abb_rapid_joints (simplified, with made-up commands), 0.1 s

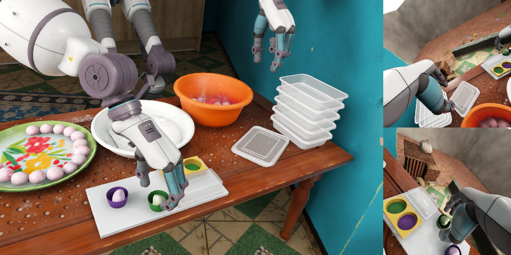R joints 88 42 -75 77 49 -38 26, 866 -229 57, 0 0 -100, 94 33 0, 54, tips 21 21 153, 34 95 154, 9 95 155. L joints 90 50 -70 119 32 -77 67, 712 155 247, -1 0 -100, -100 0 1, 28, tips 21 -25 153, 22 -91 155, 9 -54 93. Torso joints 267. Camera 1280 -424 504, -71 46 -53, 49 87 9
T_ROB_R: MoveAbsJ [88.4,41.6,-75.1,77.1,48.6,-38.0,26.0], v10, fine, tool0;
T_ROB_R: g_MoveTo 54.3;
T_ROB_R: Set_thumb [21.4,20.6,152.8];
T_ROB_R: Set_index [33.8,95.3,154.4];
T_ROB_R: Set_middle [9.2,95.3,154.6];
T_ROB_L: MoveAbsJ [89.6,50.3,-69.6,118.8,32.5,-77.0,66.9], v10, fine, tool0;
T_ROB_L: g_MoveTo 27.8;
T_ROB_L: Set_thumb [21.4,-24.5,153.5];
T_ROB_L: Set_index [22.0,-91.3,154.7];
T_ROB_L: Set_middle [8.9,-54.3,92.8];
Set_torso [267.1];

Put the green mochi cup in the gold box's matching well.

T_ROB_R: MoveAbsJ [88.3,41.2,-75.2,76.4,48.6,-37.7,25.8], v30, fine, tool0;
T_ROB_R: g_MoveTo 54.5;
T_ROB_R: Set_thumb [21.5,20.3,152.8];
T_ROB_R: Set_index [33.7,95.4,154.4];
T_ROB_R: Set_middle [9.2,95.4,154.5];
T_ROB_L: g_MoveTo 27.9;
T_ROB_L: Set_thumb [21.1,-24.3,153.5];
T_ROB_L: Set_index [21.9,-90.7,154.6];
T_ROB_L: Set_middle [8.9,-54.3,92.9];
